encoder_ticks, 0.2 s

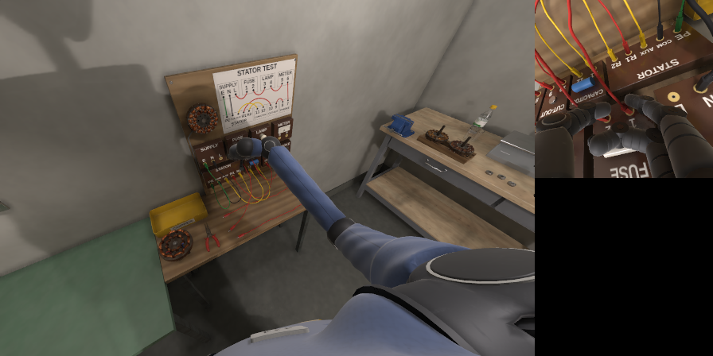R joints 30 20 -22 101 -49 -73 3, 942 -156 278, 72 3 -70, 20 95 25, 2, tips 0 -32 170, 15 10 178, -15 -25 120. Torso joints 934. Base. Head -20 45. Camera 133 -33 932, 66 -23 -72, -34 -94 0
2394,2275,1798,3200,1490,1223,2087,2,0,-32,170,15,10,178,-15,-25,120,934,0,0,2048,1825,2564

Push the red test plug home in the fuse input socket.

2394,2275,1798,3200,1490,1224,2086,0,0,-32,170,15,3,175,-15,-25,120,934,0,0,2048,1825,2564
